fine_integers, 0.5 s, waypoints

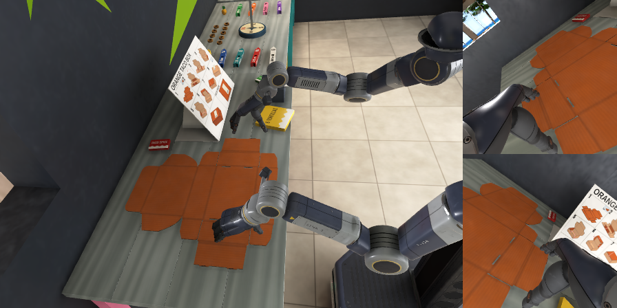R 608 -280 102, -4 11 -99, 100 -1 -4, 96, tips 15 -12 123, 21 106 124, 4 106 125, -13 107 122, -28 104 102. L 595 127 73, -5 -11 -99, -100 1 4, 96, tips 15 12 123, 21 -106 124, 4 -106 125, -13 -107 122, -28 -104 102. Base. Camera 449 599 874, 19 -68 -70, -98 -15 -12
60808,-27963,10209,-21520,-21329,-749,9600,1494,-1209,12304,2111,10568,12423,395,10634,12532,-1254,10671,12162,-2815,10437,10222,59534,12693,7257,21352,-21543,659,9600,1504,1204,12307,2111,-10568,12423,402,-10621,12530,-1254,-10688,12155,-2814,-10437,10222,0,0,0

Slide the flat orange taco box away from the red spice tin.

68909,-27403,3770,-21278,-20912,-1318,9600,1492,-1201,12307,2112,10562,12425,393,10631,12533,-1256,10666,12164,-2816,10434,10224,69374,16065,3684,20969,-21085,1244,9600,1502,1199,12308,2112,-10567,12423,402,-10621,12530,-1256,-10690,12154,-2816,-10437,10222,20,-20,1
